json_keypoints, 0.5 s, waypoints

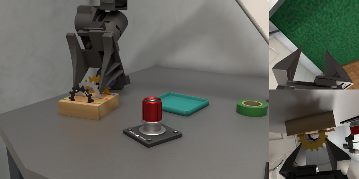R 503 -415 55, 48 73 -49, -84 55 0, 61. L 398 294 108, 0 1 -100, 1 100 1, 75. Camera 517 270 232, -16 -95 -26, -99 17 -2
{"right": {"points": [445.7, -502.6, 113.6, 536.9, -437.2, 54.7, 468.7, -392.8, 54.6]}, "left": {"points": [398.2, 293.1, 228.2, 398.6, 341.9, 108.7, 397.5, 246.9, 107.7]}}

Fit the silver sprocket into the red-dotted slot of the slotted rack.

{"right": {"points": [445.6, -502.6, 113.5, 542.5, -441.0, 54.6, 463.0, -389.0, 54.7]}, "left": {"points": [398.2, 293.0, 228.2, 398.6, 341.8, 108.7, 397.5, 246.8, 107.7]}}
